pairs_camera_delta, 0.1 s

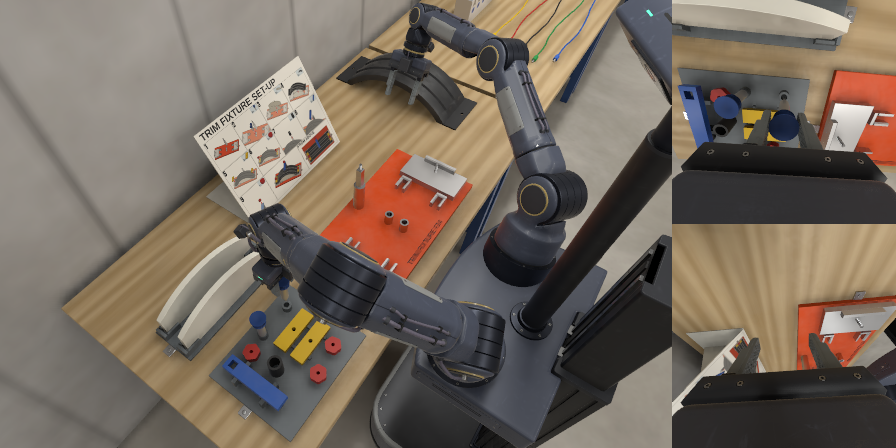R 193 -388 1388, -24 82 52, 81 46 -36, 70. L -122 136 1048, 0 60 80, 58 -65 48, 37. Base. Camera 1046, -1 -60 -80

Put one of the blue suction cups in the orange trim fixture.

R: position x=+0 y=+0 z=+0 | L: position x=+13 y=-29 z=-17 rotation rx=+0.0 ry=+0.1 rz=-0.1 grip=-10 | base forward=+0 left=+0 turn_left=+0.0
